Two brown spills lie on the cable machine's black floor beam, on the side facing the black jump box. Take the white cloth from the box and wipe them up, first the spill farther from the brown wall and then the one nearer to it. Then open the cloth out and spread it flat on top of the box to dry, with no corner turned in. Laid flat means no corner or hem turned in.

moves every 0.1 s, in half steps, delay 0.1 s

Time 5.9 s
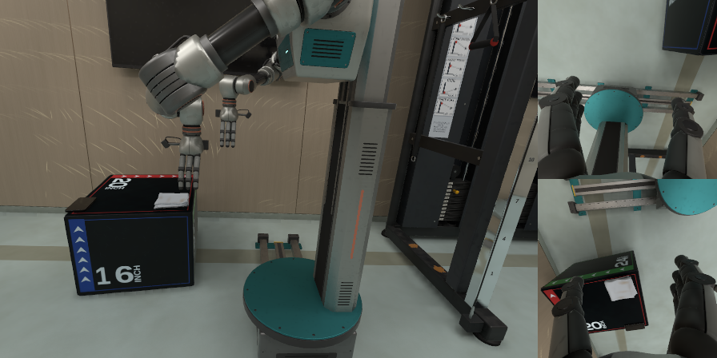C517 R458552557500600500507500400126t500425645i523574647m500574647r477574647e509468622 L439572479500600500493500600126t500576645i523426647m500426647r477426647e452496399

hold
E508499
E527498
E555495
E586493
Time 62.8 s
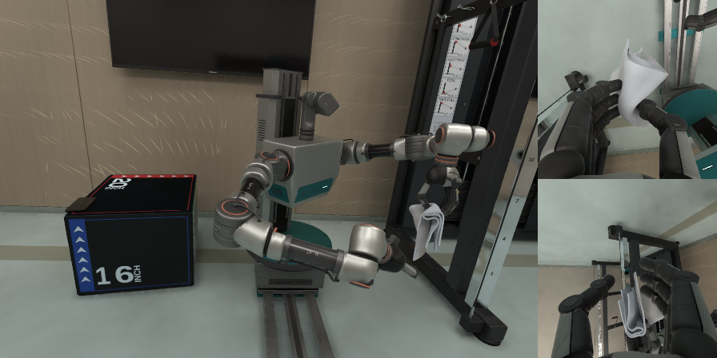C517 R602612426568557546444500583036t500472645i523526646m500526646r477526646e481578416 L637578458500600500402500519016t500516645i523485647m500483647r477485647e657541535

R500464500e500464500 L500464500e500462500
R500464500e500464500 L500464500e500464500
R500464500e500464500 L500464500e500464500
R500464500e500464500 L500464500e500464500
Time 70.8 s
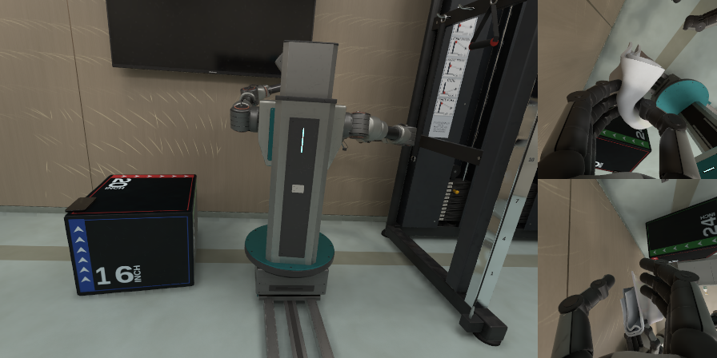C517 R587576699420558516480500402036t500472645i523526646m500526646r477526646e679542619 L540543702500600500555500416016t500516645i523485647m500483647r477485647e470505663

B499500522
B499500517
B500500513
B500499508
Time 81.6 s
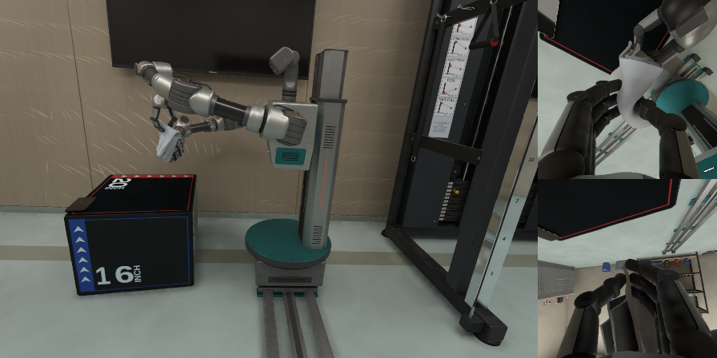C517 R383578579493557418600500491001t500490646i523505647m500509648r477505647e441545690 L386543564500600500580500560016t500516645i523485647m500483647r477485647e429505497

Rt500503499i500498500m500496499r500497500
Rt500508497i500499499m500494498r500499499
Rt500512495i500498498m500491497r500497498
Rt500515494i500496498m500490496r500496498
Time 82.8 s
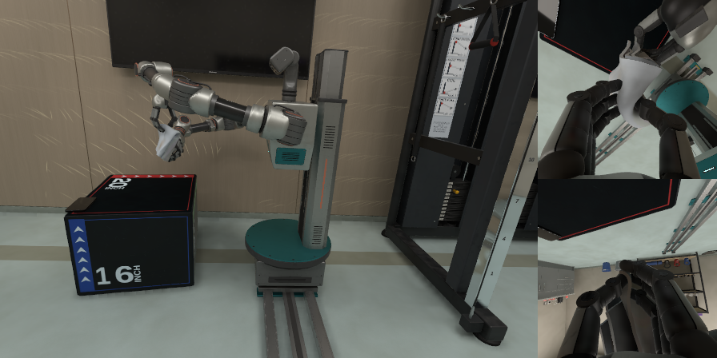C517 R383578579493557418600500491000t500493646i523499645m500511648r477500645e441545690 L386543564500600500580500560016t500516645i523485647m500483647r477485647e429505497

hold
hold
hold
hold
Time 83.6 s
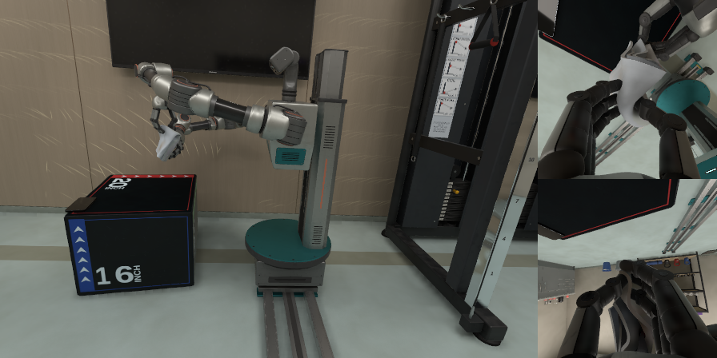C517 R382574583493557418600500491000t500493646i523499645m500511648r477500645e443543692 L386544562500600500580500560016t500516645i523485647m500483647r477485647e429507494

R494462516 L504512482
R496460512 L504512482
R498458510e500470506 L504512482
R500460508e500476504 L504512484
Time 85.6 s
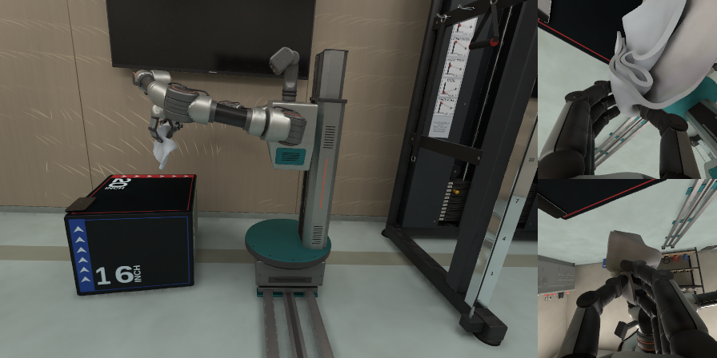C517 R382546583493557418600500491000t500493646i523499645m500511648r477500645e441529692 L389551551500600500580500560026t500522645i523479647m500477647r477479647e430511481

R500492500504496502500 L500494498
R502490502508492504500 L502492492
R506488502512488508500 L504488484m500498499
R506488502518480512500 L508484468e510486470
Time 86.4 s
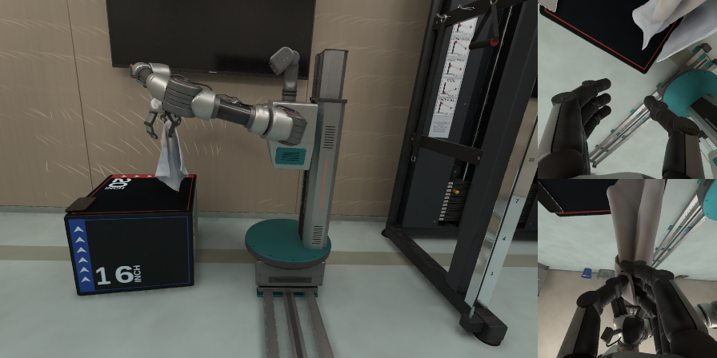C517 R385541585506575434596513524000t500493645i523499645m500511649r477500645e435519683 L392545537499600500579500562048t500534645i523468647m500468646r477468647e436506468

R508484504524458510500 L509494450506474500500
R510484504522456508500 L502506460510462500500
R510484504522456506500 L498516472512450498500
R508484504520454506500 L498524478514440496500
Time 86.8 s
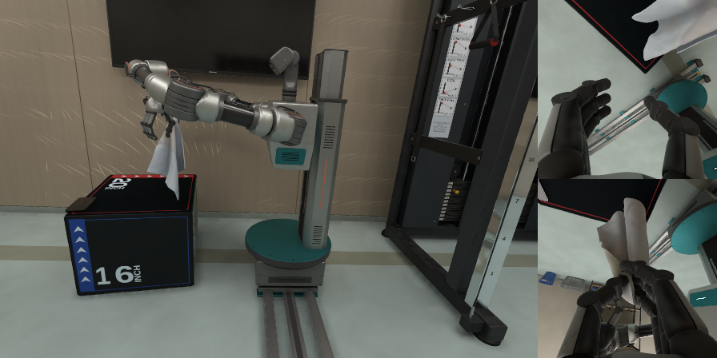C517 R387537587519586452582513556000t500494645i523499645m500512649r477500645e430512673 L393545528498600507558495581048t500534645i523468647m500468646r477468647e440509458

R508484504518454502500 L496528482518436496500
R510484504516454500500 L496530484518436496500
R510486502514456498500 L494532482518436492500
R508488502512462496500e491478452 L494530484520436490500
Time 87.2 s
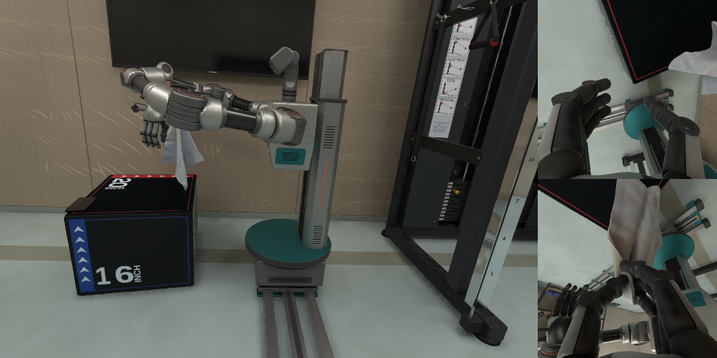C517 R389534588532590472557506582000t500494645i523499644m500512649r477500645e427507661 L392552524496598519511482598048t500534645i523468647m500468646r477468647e444515449

R506490502510468496500e494472458 L494530484520436488500
R504494502506478496500e498476472 L492530488520438486500
R502496502502488498500 L490530494520444482500
R500500500502494500500 L484530508520452476500
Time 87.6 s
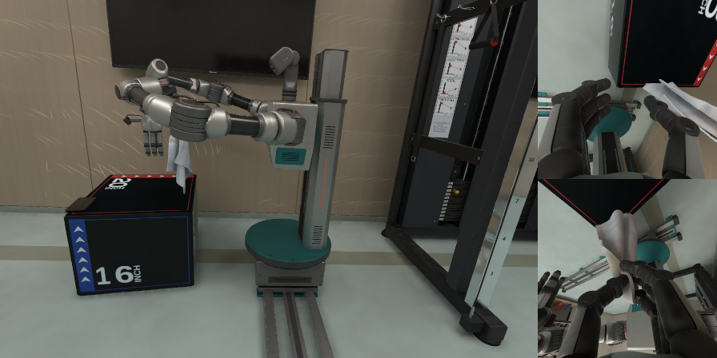C517 R391532589539591482542500591000t500495645i523499644m500512649r477500645e426502655 L391559522494595532463469588048t500534645i523468647m500468646r477468647e448521443

L476532518520458472500
R500500500 L470534530518464468500
L466532538518470466500
L466532544518474464500
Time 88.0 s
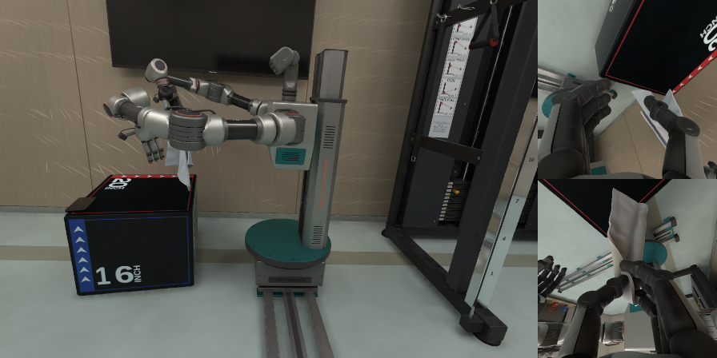C517 R391532589538591483541500591000t500495645i523499644m500512649r477500645e426502654 L384566529506589545433470568048t500534645i523468647m500468646r477468647e443529449

L466534544516474464500
L464534544514474464500
L464534544514476462500
L464534544512478460500
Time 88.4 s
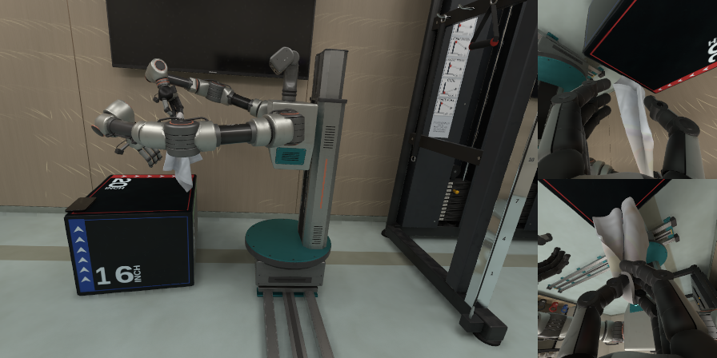C517 R391532589538591483541500591000t500495645i523499644m500512649r477500645e426502654 L377573539521579558414486550048t500534645i523468647m500468646r477468647e435537463

L468532542510480462500
L482520526506488478500
L494506508
hold
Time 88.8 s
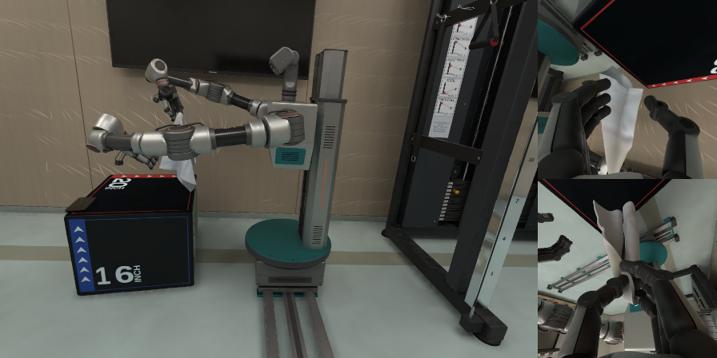C517 R391533589538591483541500591000t500495645i523499644m500512649r477500645e426502654 L372577545530571564409500541048t500534645i523468647m500468646r477468647e432541475

hold
hold
hold
hold
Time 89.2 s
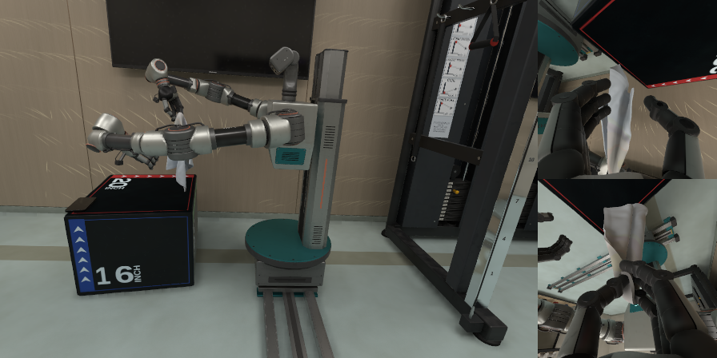C517 R391533589538591483541500591000t500495645i523499644m500512649r477500645e426502654 L372577545529571564409500541048t500534645i523468647m500468646r477468647e432541474

hold
hold
hold
hold
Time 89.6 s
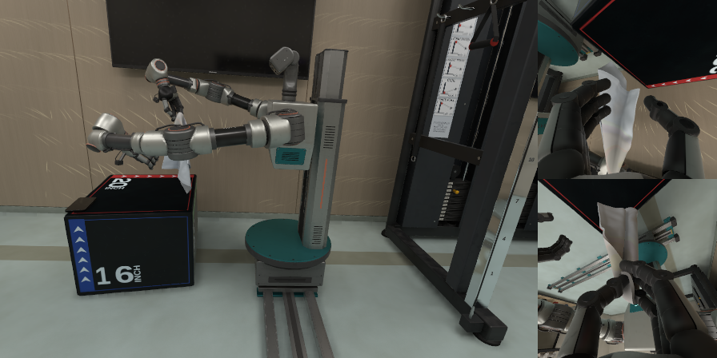C517 R391533589538591483541500591000t500495645i523499644m500512649r477500645e426502654 L372577545529571564409500541048t500534645i523468647m500468646r477468647e432541474

hold
hold
hold
hold
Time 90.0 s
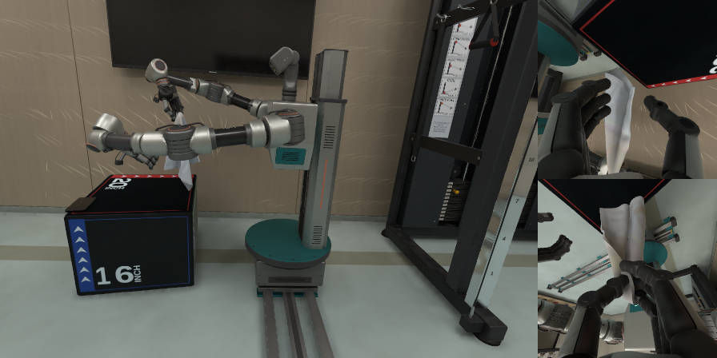C517 R391533589538591483541500591000t500495645i523499644m500512649r477500645e426502654 L372577545529571564409500541048t500534645i523468647m500468646r477468647e432541474

hold
hold
hold
hold
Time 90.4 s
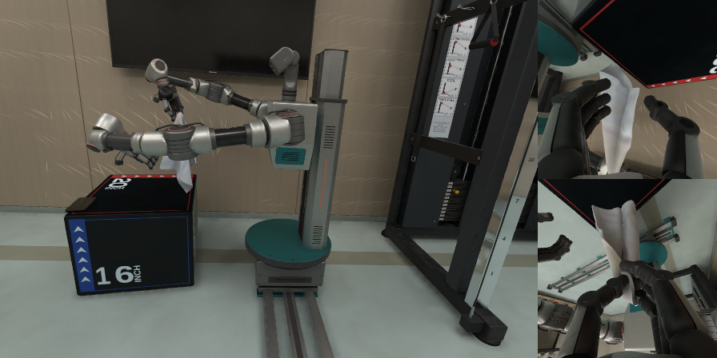C517 R391533589538591483541500591000t500495645i523499644m500512649r477500645e426502654 L372577545529571564409500541048t500534645i523468647m500468646r477468647e432541474

hold
hold
hold
hold
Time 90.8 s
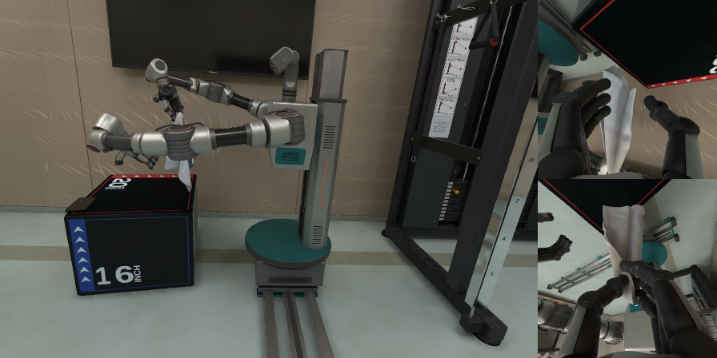C517 R391533589538591483541500591000t500495645i523499644m500512649r477500645e426502654 L372577545529571564409500541048t500534645i523468647m500468646r477468647e432541474

hold
hold
hold
hold
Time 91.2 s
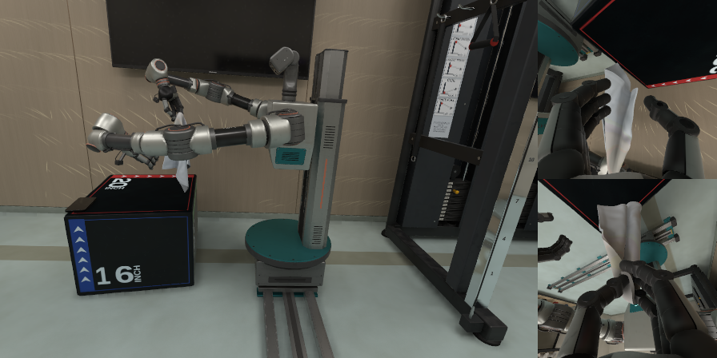C517 R391533589538591483541500591000t500495645i523499644m500512649r477500645e426502654 L372577545529571564409500541048t500534645i523468647m500468646r477468647e432541474

hold
hold
hold
hold
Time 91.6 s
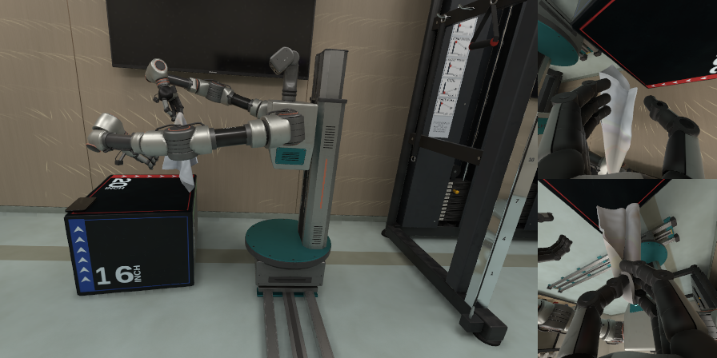C517 R391533589538591483541500591000t500495645i523499644m500512649r477500645e426502654 L372577545529571564409500541048t500534645i523468647m500468646r477468647e432541474

hold
hold
hold
hold
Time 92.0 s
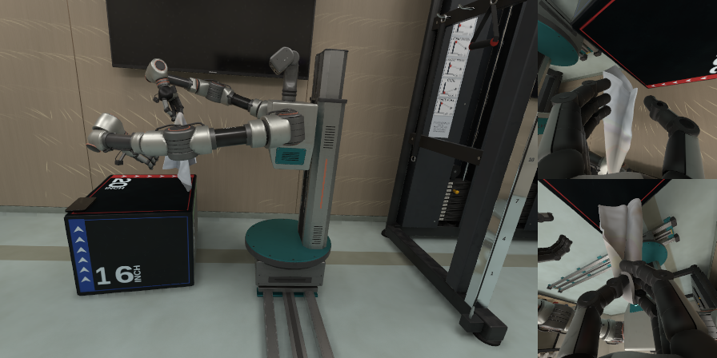C517 R391533589538591483541500591000t500495645i523499644m500512649r477500645e426502654 L372577545529571564409500541048t500534645i523468647m500468646r477468647e432541474

hold
hold
hold
hold
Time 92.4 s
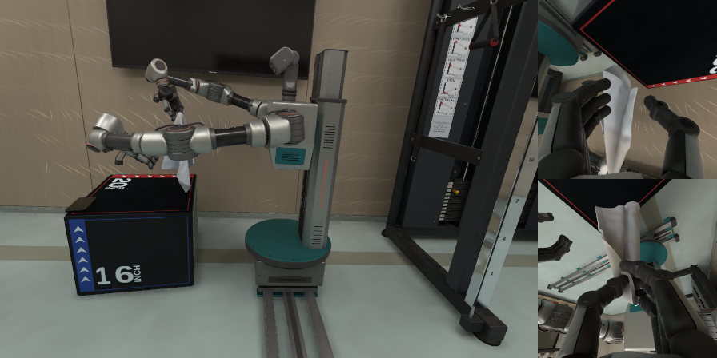C517 R391533589538591483541500591000t500495645i523499644m500512649r477500645e426502654 L372577545529571564409500541048t500534645i523468647m500468646r477468647e432541474

hold
hold
hold
hold
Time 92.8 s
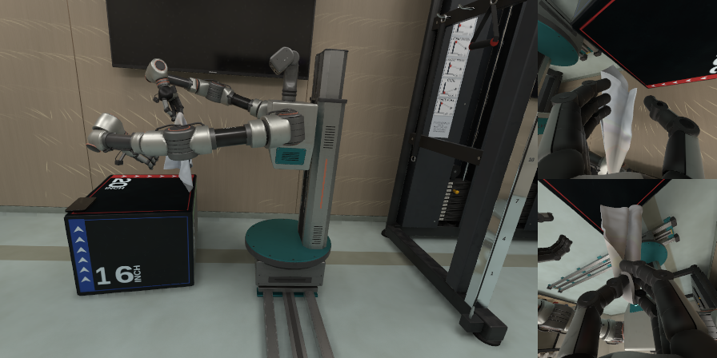C517 R391533589538591483541500591000t500495645i523499644m500512649r477500645e426502654 L372577545529571564409500541048t500534645i523468647m500468646r477468647e432541474

hold
hold
hold
hold
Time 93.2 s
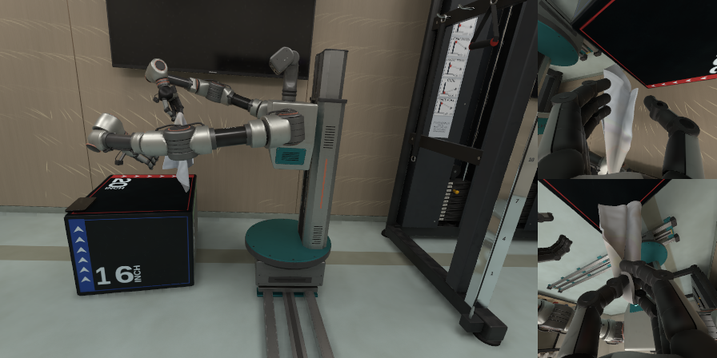C517 R391533589538591483541500591000t500495645i523499644m500512649r477500645e426502654 L372577545529571564409500541048t500534645i523468647m500468646r477468647e432541474

hold
hold
hold
hold
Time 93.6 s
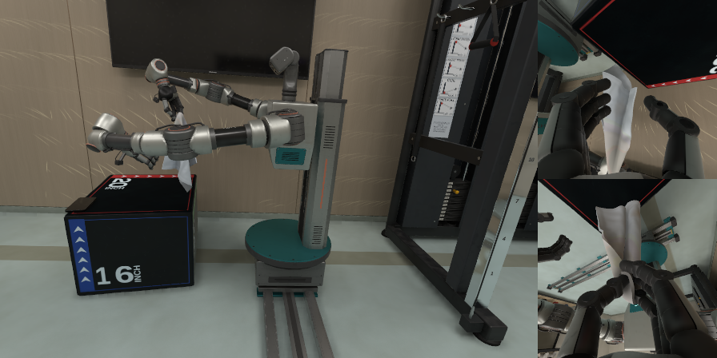C517 R391533589538591483541500591000t500495645i523499644m500512649r477500645e426502654 L372577545529571564409500541048t500534645i523468647m500468646r477468647e432541474

hold
hold
hold
hold
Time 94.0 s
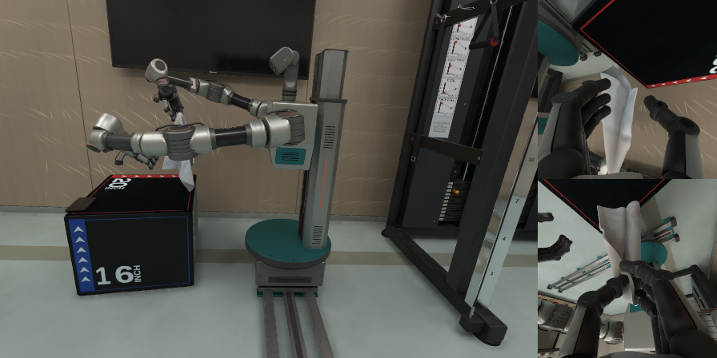C517 R391533589538591483541500591000t500495645i523499644m500512649r477500645e426502654 L372577545529571564409500541048t500534645i523468647m500468646r477468647e432541474

hold
hold
hold
hold
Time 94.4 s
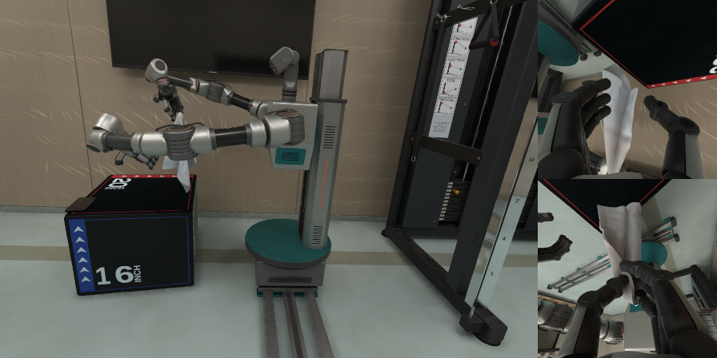C517 R391533589538591483541500591000t500495645i523499644m500512649r477500645e426502654 L372577545529571564409500541048t500534645i523468647m500468646r477468647e432541474

hold
hold
hold
hold
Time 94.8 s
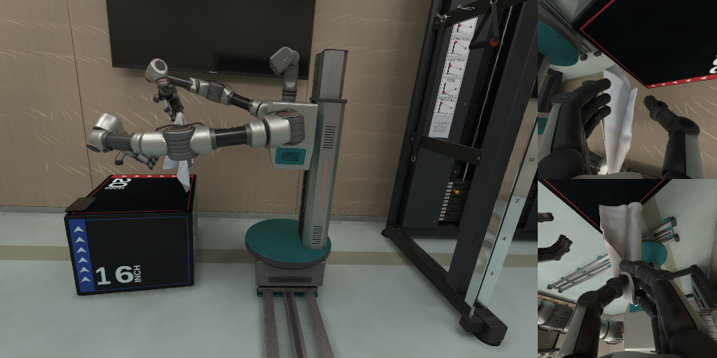C517 R391533589538591483541500591000t500495645i523499644m500512649r477500645e426502654 L372577545529571564409500541048t500534645i523468647m500468646r477468647e432541474

hold
hold
L502510528500502500500t500497500i500503500m500502500r500503500
L505520556500504500500t500497499i500502499m500501500r500502499
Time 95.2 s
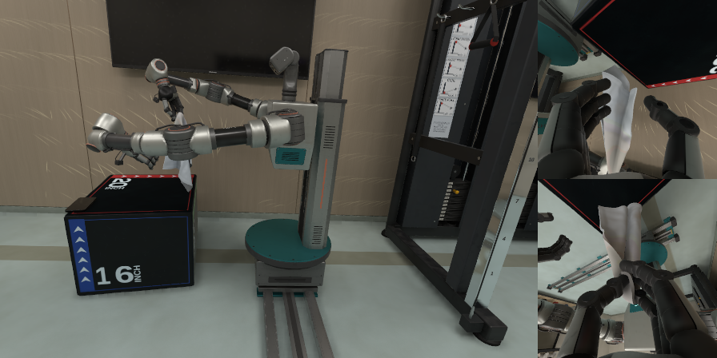C517 R391532589538591483541500591000t500495645i523499644m500512649r477500645e426502654 L372578547529571564409500542048t500534645i523468647m500468646r477468647e431541476

L505524564500504500500t500491498i500505499m500504500r500505499
L505524562500504500500t500498500i500501500m500501500r500502500
L505524564500506500500m500502500r500500501
L505524564r500499500
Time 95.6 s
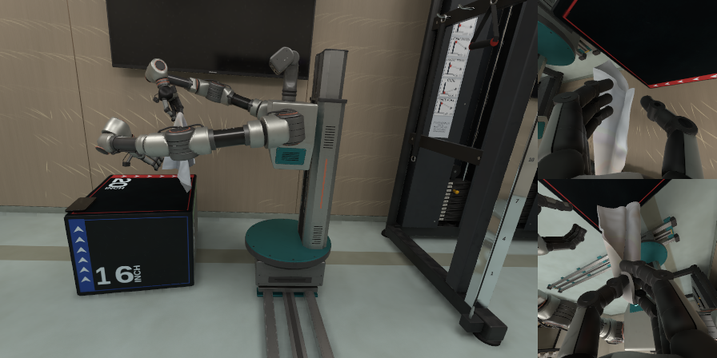C517 R391532589538591483541500591000t500495645i523499644m500512649r477500645e426502654 L374583561532571563411500546041t500529645i523471646m500470646r477472647e429544487

L509520556500502500500
L513516548500502500500t500501500
L516510540
L518508536
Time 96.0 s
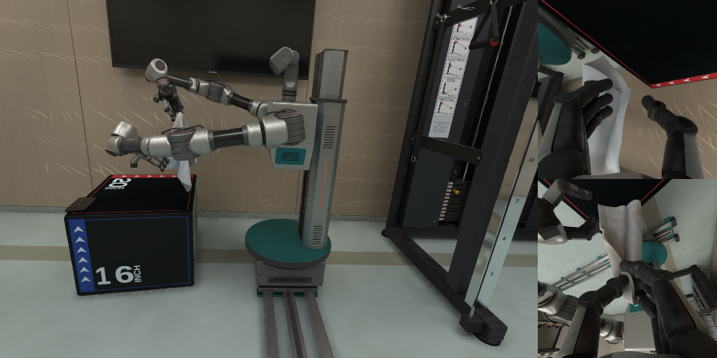C517 R391533589538591483541500591000t500495645i523499644m500512649r477500645e426502654 L376587573534571562412501547042t500530645i523471647m500471646r477471646e429546494

L518508534
L518506532
L510504518
hold
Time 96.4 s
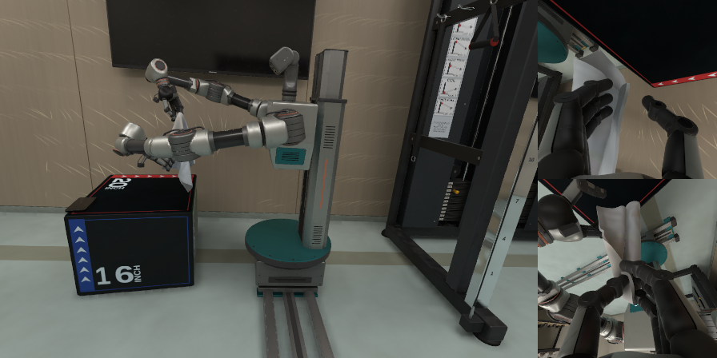C517 R391533589538591483541500591000t500495645i523499644m500512649r477500645e426502654 L380588579533571562412500547042t500531645i523471647m500471646r477471646e429547495

L500500500
hold
hold
hold
